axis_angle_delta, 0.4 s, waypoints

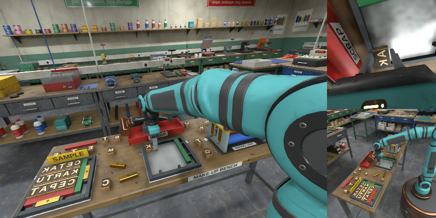R 620 22 38, -1 0 -100, -99 16 1, 47. Camera 71 209 498, 82 -37 -43, -43 -90 -5

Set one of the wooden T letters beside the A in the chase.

position: 0.3 0.2 1.1; rotation: 0.13 -0.98 -0.12 0.1
